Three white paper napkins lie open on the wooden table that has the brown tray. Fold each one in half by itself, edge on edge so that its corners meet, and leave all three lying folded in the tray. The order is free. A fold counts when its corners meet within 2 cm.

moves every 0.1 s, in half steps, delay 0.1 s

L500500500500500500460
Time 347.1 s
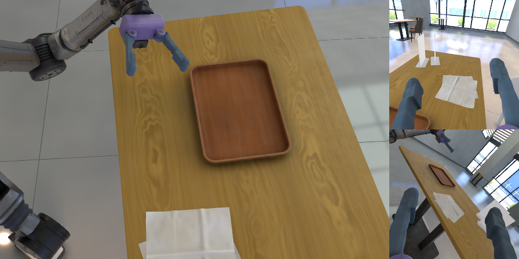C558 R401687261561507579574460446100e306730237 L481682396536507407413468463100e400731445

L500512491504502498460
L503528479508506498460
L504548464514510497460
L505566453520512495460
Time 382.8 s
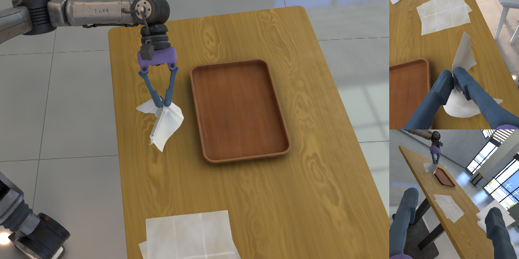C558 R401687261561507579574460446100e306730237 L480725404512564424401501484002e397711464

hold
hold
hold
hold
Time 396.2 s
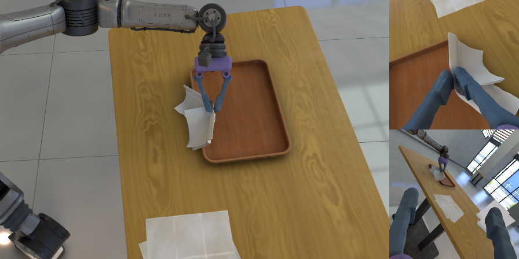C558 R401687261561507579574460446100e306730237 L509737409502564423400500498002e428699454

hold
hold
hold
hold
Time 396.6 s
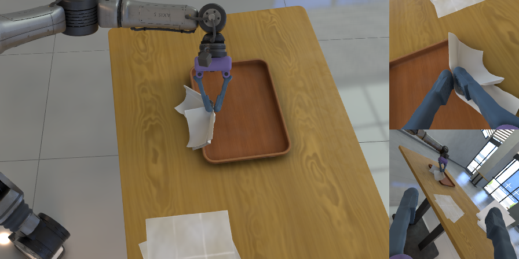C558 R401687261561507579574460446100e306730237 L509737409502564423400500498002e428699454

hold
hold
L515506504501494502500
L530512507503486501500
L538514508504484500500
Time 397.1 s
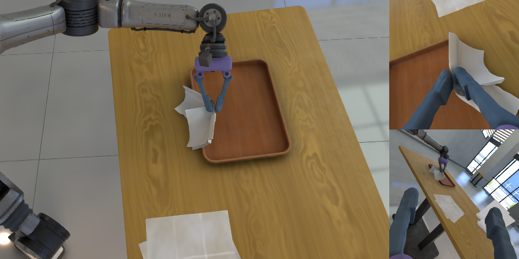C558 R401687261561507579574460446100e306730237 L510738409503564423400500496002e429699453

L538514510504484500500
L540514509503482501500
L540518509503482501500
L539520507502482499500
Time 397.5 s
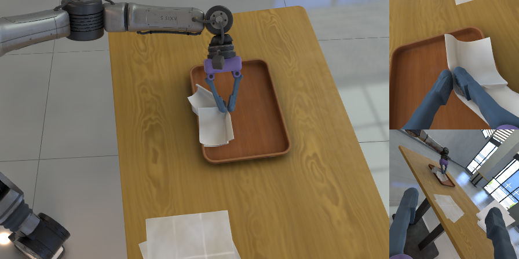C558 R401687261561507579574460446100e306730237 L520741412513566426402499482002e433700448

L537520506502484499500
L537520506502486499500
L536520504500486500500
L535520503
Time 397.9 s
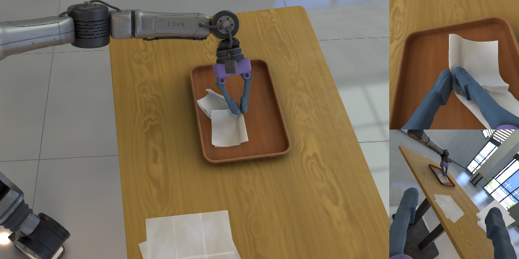C558 R401687261561507579574460446100e306730237 L527745413521567429404500472002e436701444

L530520498
L519512497
hold
hold
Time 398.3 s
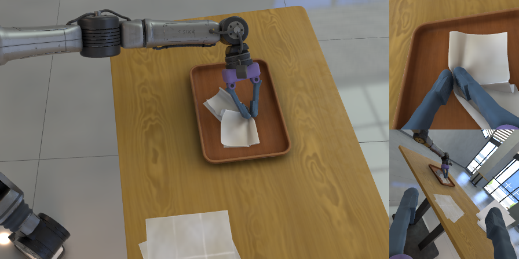C558 R401687261561507579574460446100e306730237 L533749413523567429405499469002e443700436

hold
hold
hold
hold
hold
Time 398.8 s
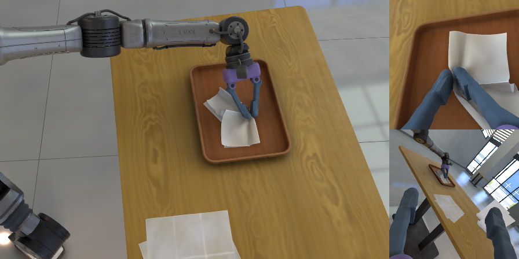C558 R401687261561507579574460446100e306730237 L533749413523567429405500468002e443700436

hold
hold
hold
hold
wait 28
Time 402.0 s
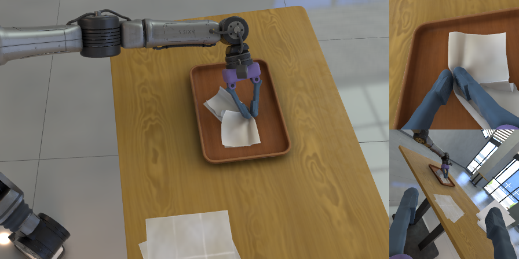C558 R401687261561507579574460446100e306730237 L533749413523567429405500468002e443700436

hold
hold
hold
hold
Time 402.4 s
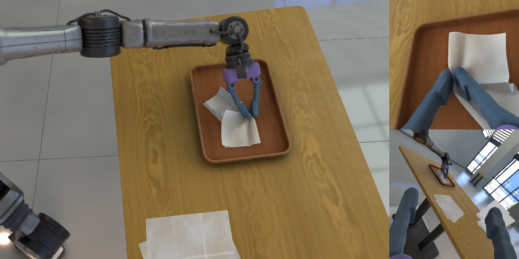C558 R401687261561507579574460446100e306730237 L533749413523567429405500468002e443700436

hold
hold
hold
hold
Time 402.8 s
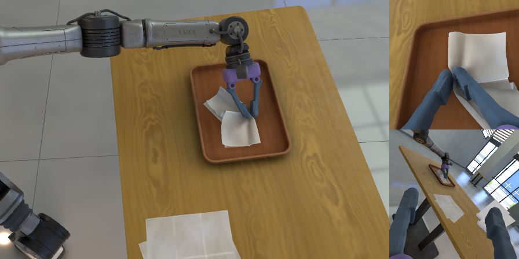C558 R401687261561507579574460446100e306730237 L533749413523567429405500468002e443700436

hold
hold
hold
hold
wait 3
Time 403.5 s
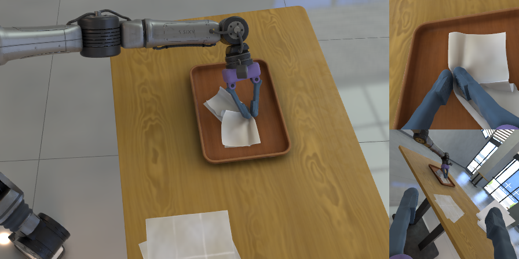C558 R401687261561507579574460446100e306730237 L533749413523567429405500468002e443700436

hold
hold
hold
hold
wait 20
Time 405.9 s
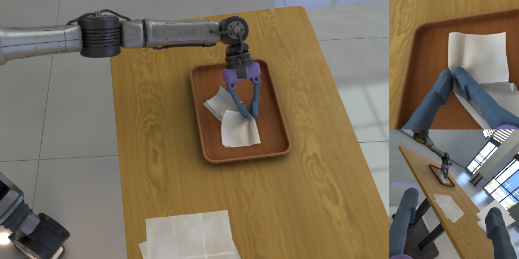C558 R401687261561507579574460446100e306730237 L533749413523567429405500468002e443700436

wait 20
L500500500500500500518
L503500501
hold
L503500501
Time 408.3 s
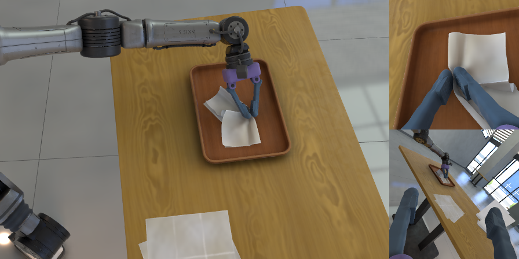C558 R401687261561507579574460446100e306730237 L534749413523567429405500468010e443699435

L503498501
L503494501
L502480499
L500464500
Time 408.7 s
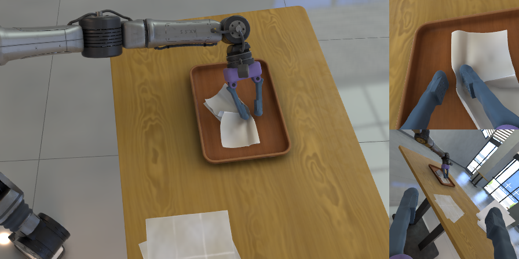C558 R401687261561507579574460446100e306730237 L534748413523567429405500468020e444699435

L496458500500500500503
L490456498
L479452493497502499500
L468450489495504498500
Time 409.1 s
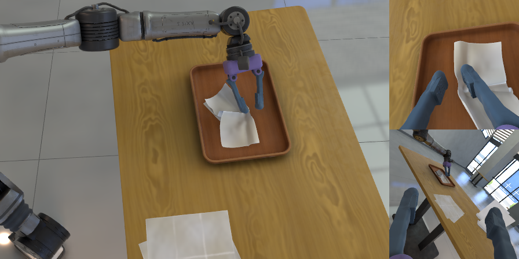C558 R401687261561507579574460446100e306730237 L533740413523567429405500468023e441698440

L468458489495504498500
L475470490497504499500e477500525
L486484494
hold
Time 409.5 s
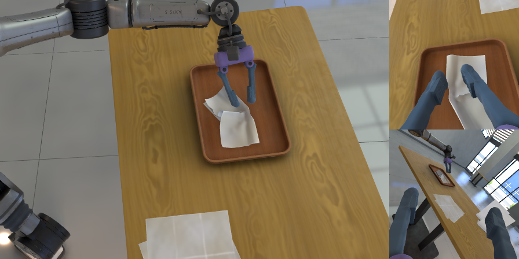C558 R401687261561507579574460446100e306730237 L526730411522565427404500471023e434697450

hold
hold
L496506513497494499507
L490512530497486499500
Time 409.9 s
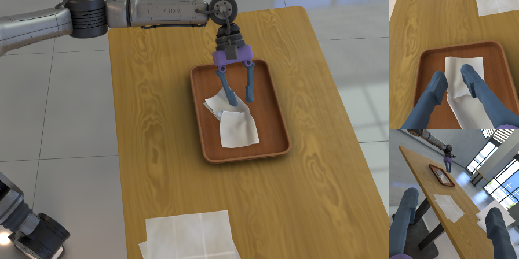C558 R401687261561507579574460446100e306730237 L526730411522564427404500471023e434697450

L487516545500478500500
L484518553500472500500
L482520558500470500500
L483522555500470500500
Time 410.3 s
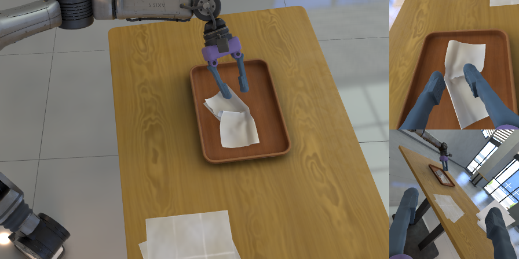C558 R401687261561507579574460446100e306730237 L523734421536564432411500454030e425697458

L487522542500476500500
L493522526500484500500
L496524513
L496528506
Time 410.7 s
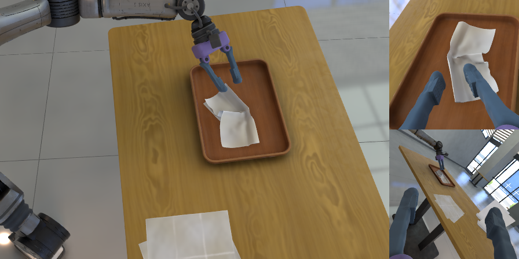C558 R401687261561507579574460447100e306730237 L520739429546564438420500440030e415701462

L499528503
L500528500
L500528500
L501526497
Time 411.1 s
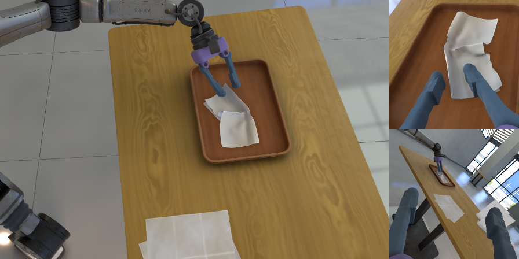C558 R401687261561507579574460446100e306730237 L520745430546564438420500440030e415703461

L501516497
hold
hold
L498500501500498500470
hold
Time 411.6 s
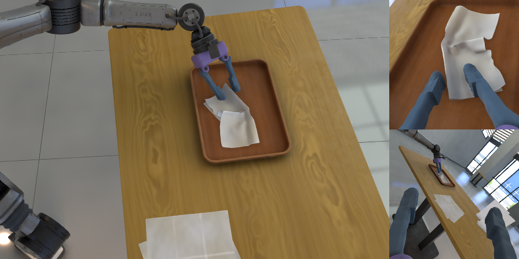C558 R401687261561507579574460446100e306730237 L520747429546564438420500440030e415705460

L500500500
hold
hold
hold
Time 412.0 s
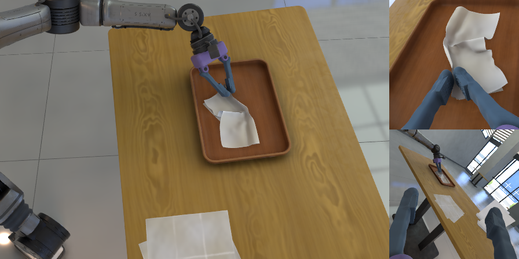C558 R401687261561507579574460446100e306730237 L520747429547564439420500440002e415705460

hold
hold
hold
L508502507501506502500
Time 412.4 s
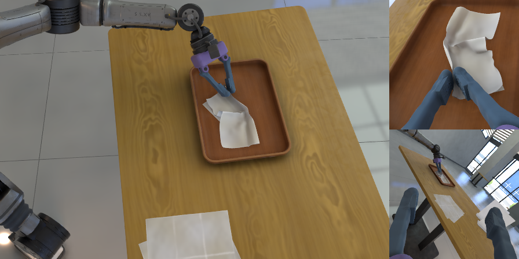C558 R401687261561507579574460446100e306730237 L520747429547564439420500440002e415705460

L516502514502512504500
L520502517504514503500
L520500517504514503500
L520502517504514503500
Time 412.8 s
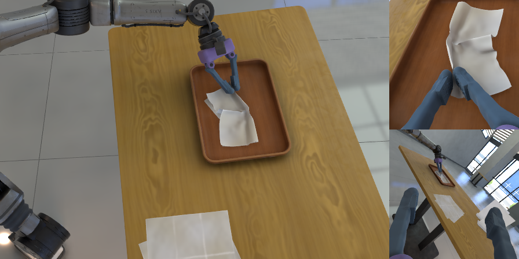C558 R401687261561507579574460446100e306730237 L524748432540566436415499447002e421703457

L518502518505512502500
L517502516505512502500
L516500514503510501500
L508500507501506502500
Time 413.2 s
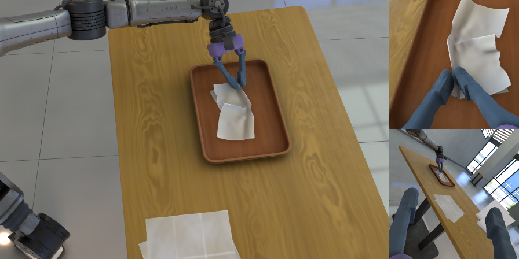C558 R401687261561507579574460446100e306730237 L528748436532568434410500455002e433699450

hold
hold
hold
hold
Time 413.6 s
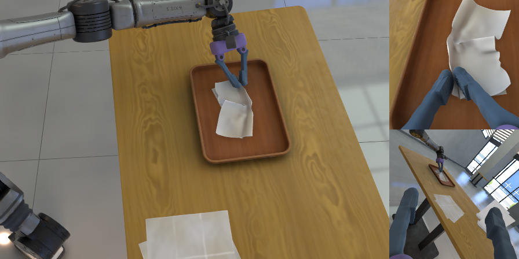C558 R401687261561507579574460446100e306730237 L528748437531568434410499457002e437697446

hold
hold
hold
hold
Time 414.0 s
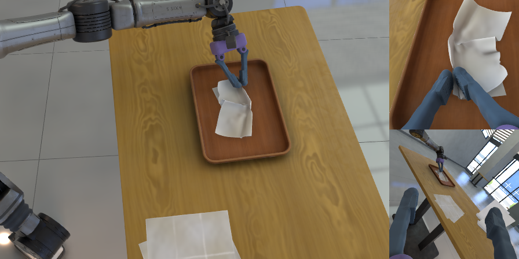C558 R401687261561507579574460446100e306730237 L528748437531568434410499457002e437697446

hold
hold
hold
hold
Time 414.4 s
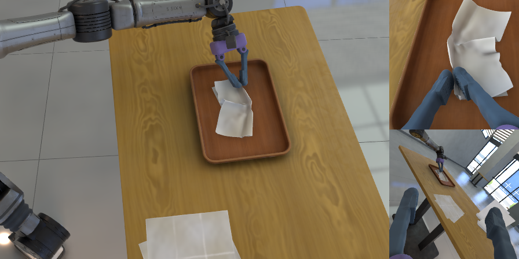C558 R401687261561507579574460446100e306730237 L528748437531568434410499457002e437697446

hold
hold
hold
hold
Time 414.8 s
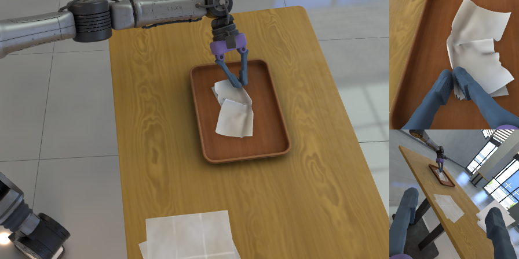C558 R401687261561507579574460446100e306730237 L528748437531568434410499457002e437697446

hold
hold
hold
hold
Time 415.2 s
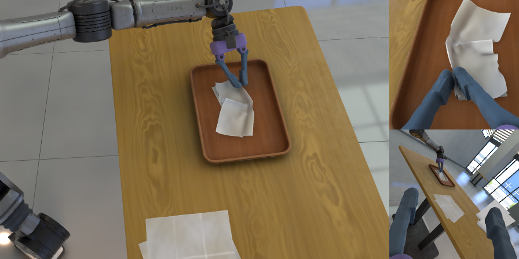C558 R401687261561507579574460446100e306730237 L528748437531568434410499457002e437697446

hold
hold
hold
hold
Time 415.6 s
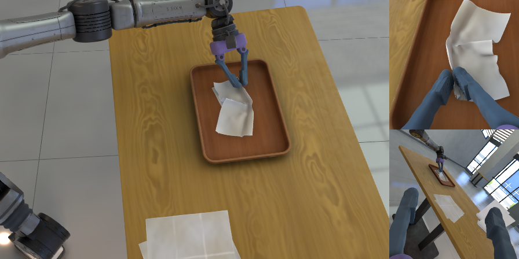C558 R401687261561507579574460446100e306730237 L528748437531568434410499457002e437697446

hold
hold
hold
hold
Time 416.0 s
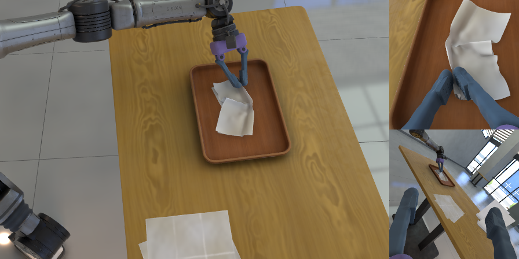C558 R401687261561507579574460446100e306730237 L528748437531568434410499457002e437697446

hold
hold
hold
hold
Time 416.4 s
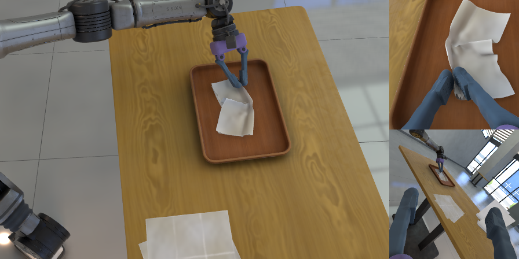C558 R401687261561507579574460446100e306730237 L528748437531568434410499457002e437697446

hold
hold
hold
hold
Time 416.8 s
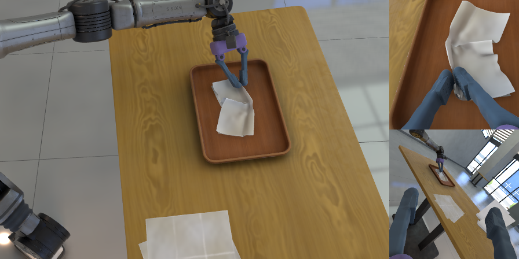C558 R401687261561507579574460446100e306730237 L528748437531568434410499457002e437697446

hold
hold
hold
hold
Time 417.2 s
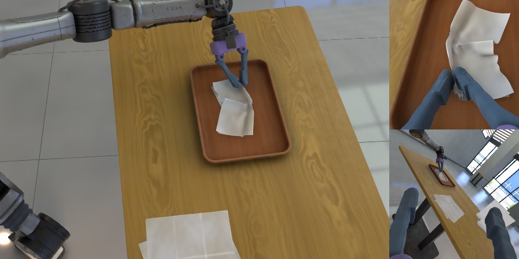C558 R401687261561507579574460446100e306730237 L528748437531568434410499457002e437697446

hold
hold
hold
hold
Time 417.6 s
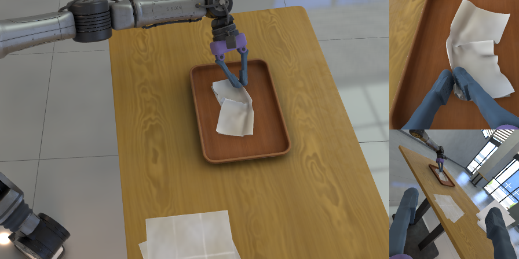C558 R401687261561507579574460446100e306730237 L528748437531568434410499457002e437697446

hold
hold
hold
hold
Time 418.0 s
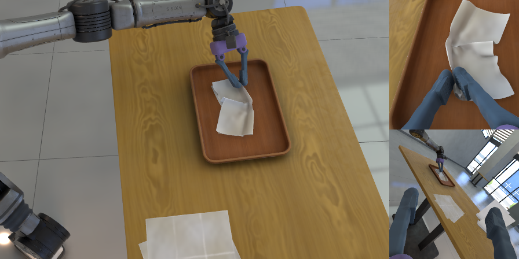C558 R401687261561507579574460446100e306730237 L528748437531568434410499457002e437697446

L500500500500500500514
hold
hold
hold
